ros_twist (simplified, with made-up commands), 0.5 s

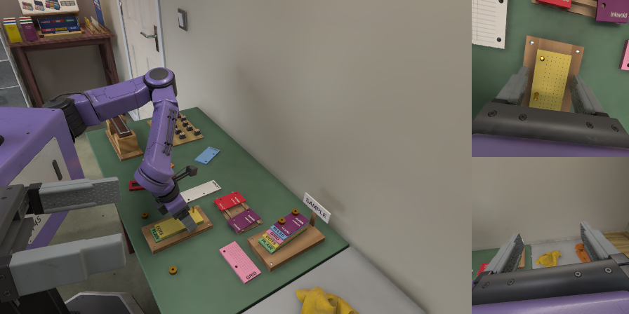R 427 -296 489, 93 35 -7, 36 -91 20, 94. L 414 120 37, 29 19 -94, 54 -84 0, 69. Base. Camera 541 -493 708, 1 81 -59, 100 1 4

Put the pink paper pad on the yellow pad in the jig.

right_twist: {linear: {x: 0.000, y: 0.000, z: 0.000}, angular: {x: 0.00, y: 0.00, z: 0.00}}
right_gripper: {position: 0.094}
left_twist: {linear: {x: 0.008, y: -0.005, z: 0.067}, angular: {x: -0.04, y: 0.00, z: 0.07}}
left_gripper: {position: 0.069}
cmd_vel: {linear: {x: 0.000, y: 0.000}, angular: {z: 0.000}}
